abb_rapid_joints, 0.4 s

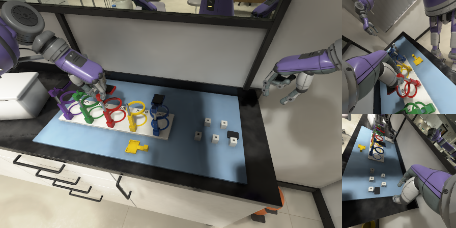R joints 86 102 -72 120 105 -54 -18, 349 -372 204, 0 0 -100, 84 54 0, 17, tips 15 24 124, 15 70 126, 6 44 74, -10 40 66. L joints 98 36 -84 70 121 -81 -86, 506 116 169, 10 -5 -99, 45 90 0, 2, tips 15 -36 124, 16 -60 125, 7 -45 62, -10 -43 56. Torso joints 518. Base. Head -14 49. Camera 104 -18 496, 64 -15 -75, -23 -97 0
T_ROB_R: MoveAbsJ [85.8,102.4,-71.7,120.0,104.8,-54.5,-18.3], vmax, fine, tool0;
T_ROB_R: g_MoveTo 17.4;
T_ROB_R: Set_thumb [15.0,24.3,124.3];
T_ROB_R: Set_index [15.2,69.6,125.5];
T_ROB_R: Set_middle [6.3,43.8,74.3];
T_ROB_R: Set_ring [-9.7,40.2,66.1];
T_ROB_L: MoveAbsJ [98.0,35.6,-84.3,70.4,121.5,-81.4,-86.3], vmax, fine, tool0;
T_ROB_L: g_MoveTo 2.0;
T_ROB_L: Set_thumb [15.4,-35.5,123.7];
T_ROB_L: Set_index [15.6,-60.1,125.0];
T_ROB_L: Set_middle [6.8,-44.8,62.4];
T_ROB_L: Set_ring [-10.1,-43.2,55.9];
Set_torso [518.4];
Set_base [0.0,0.0,0.0];
Set_head [-13.5,48.9];

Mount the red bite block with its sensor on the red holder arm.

T_ROB_R: MoveAbsJ [85.8,102.3,-71.7,119.9,104.8,-54.5,-18.2], vmax, fine, tool0;
T_ROB_R: Set_thumb [15.2,24.4,124.3];
T_ROB_R: Set_index [15.1,69.4,125.5];
T_ROB_R: Set_middle [6.2,43.7,74.7];
T_ROB_R: Set_ring [-9.8,39.5,66.1];
T_ROB_L: MoveAbsJ [97.1,35.5,-84.3,70.2,121.1,-80.9,-86.8], vmax, fine, tool0;
T_ROB_L: g_MoveTo 0.0;
T_ROB_L: Set_thumb [17.0,-50.9,118.4];
T_ROB_L: Set_index [17.5,-46.4,120.4];
T_ROB_L: Set_middle [6.8,-44.9,62.3];
T_ROB_L: Set_ring [-10.0,-43.2,55.9];
Set_base [0.1,0.0,0.0];
